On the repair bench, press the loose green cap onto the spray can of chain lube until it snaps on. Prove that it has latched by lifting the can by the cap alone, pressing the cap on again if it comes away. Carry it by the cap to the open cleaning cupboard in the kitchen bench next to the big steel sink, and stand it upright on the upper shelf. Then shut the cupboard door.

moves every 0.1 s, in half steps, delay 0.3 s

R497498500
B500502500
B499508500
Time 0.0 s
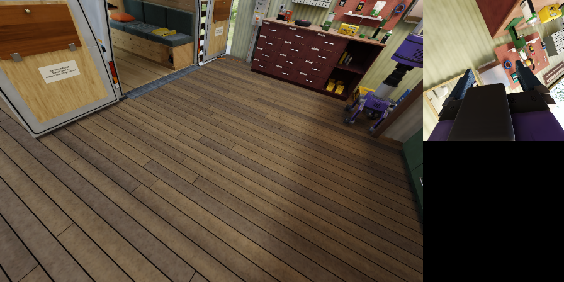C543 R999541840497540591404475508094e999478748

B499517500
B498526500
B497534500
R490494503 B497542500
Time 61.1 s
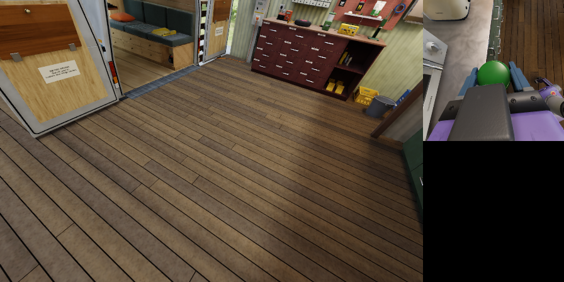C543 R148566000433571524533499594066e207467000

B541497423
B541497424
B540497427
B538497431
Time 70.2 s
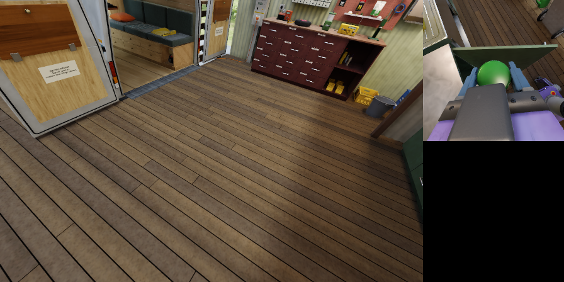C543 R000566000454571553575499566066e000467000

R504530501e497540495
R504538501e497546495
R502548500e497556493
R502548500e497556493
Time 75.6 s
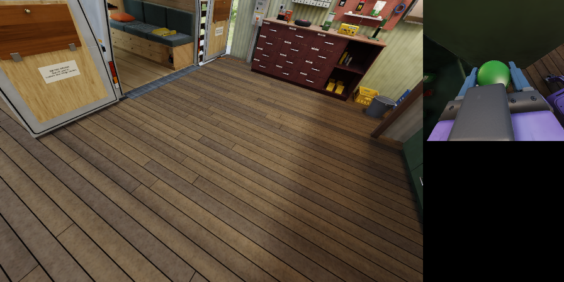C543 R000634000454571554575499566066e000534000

R505500495500494500500
R508502494500494500500
R508506492500492500500
R509508490500488502500
R511508488500486502500
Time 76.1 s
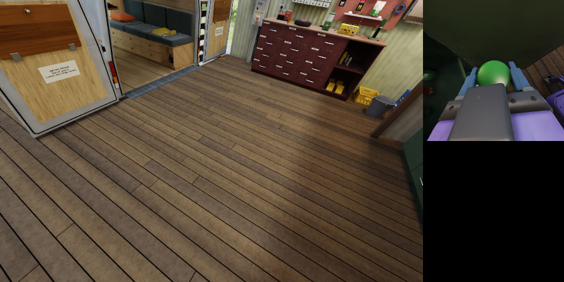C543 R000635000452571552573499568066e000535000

R516510485500486500500
R517512481500484498500
R517512479500482498500
R516510477500482500500
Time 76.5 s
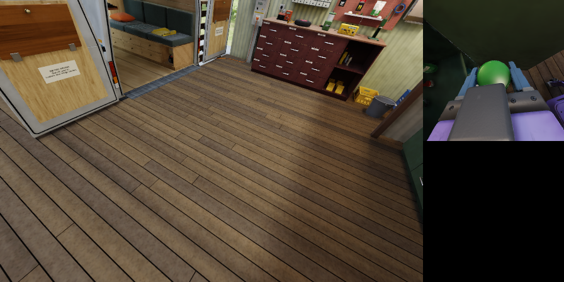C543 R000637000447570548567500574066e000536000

R516510475500482500500
R516512475500482500500
R516512475498482500500
R515510473498482500500
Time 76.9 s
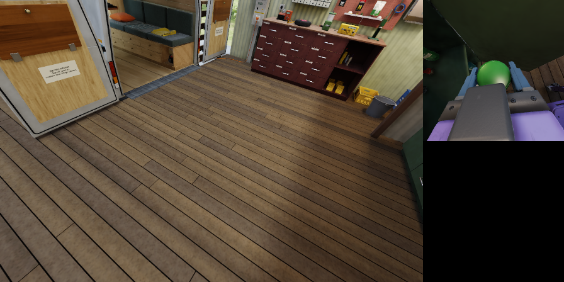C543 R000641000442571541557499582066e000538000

R513510472500482500500
R511510472500482500500
R510512474500482500500
R508512475500482500500
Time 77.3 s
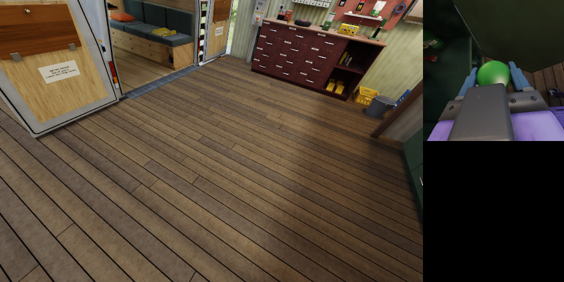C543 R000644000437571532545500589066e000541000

R508512473500482500500
R508510473500480500500
R508510473500482500500
R504512474500482500500
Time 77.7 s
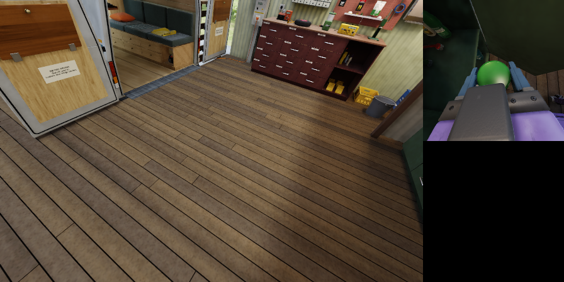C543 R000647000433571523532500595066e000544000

R502512472500482500500
R502510474498482500500
R502508472498482500500
R500510471500482500500
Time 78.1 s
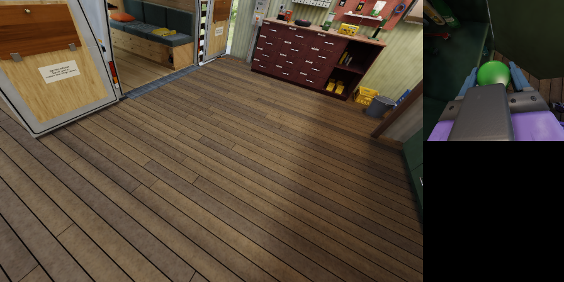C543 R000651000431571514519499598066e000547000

R497510470500482502500
R496510472500482502500
R496510472500482500500
R496510472500480500500
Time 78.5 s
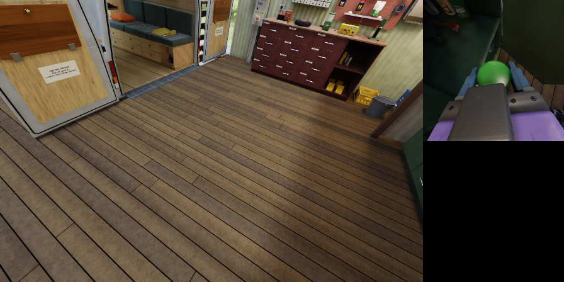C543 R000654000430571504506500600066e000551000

R494510472500480500500
R492512472500482500500
R491512469500482500500
R491510469498482500500
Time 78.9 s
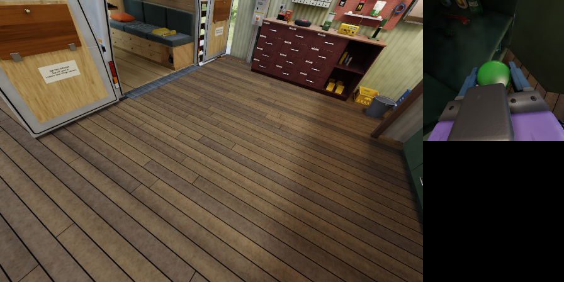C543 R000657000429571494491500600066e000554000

R488508471498482500500
R486508472500482500500
R486508472500482500500
R486508470500480500500
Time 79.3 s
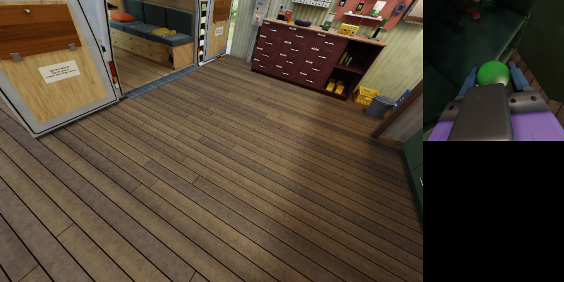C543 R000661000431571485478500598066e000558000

R484510470500480502500
R484510472500482500500
R483512474500482500500
R480508473498482500500
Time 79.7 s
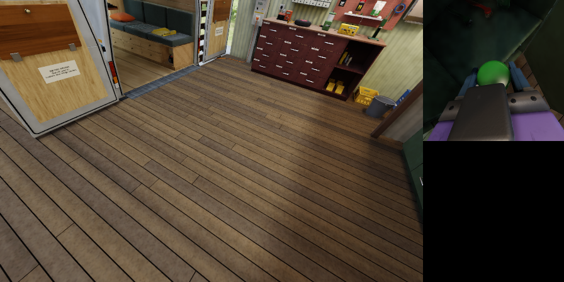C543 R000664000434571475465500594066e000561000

R476508470498482500500
R476508470500482500500
R476510472500484500500
R477510474500486500500
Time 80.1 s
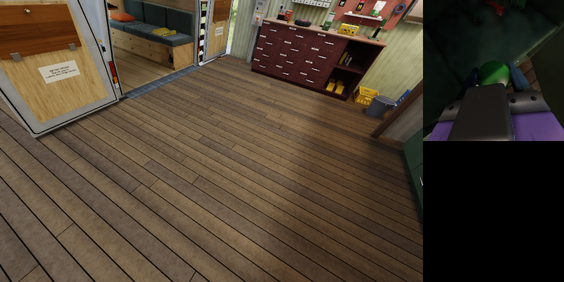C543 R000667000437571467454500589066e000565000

R473508473498488502500
R473508475498492502500
R478512481500494500500
R479508483
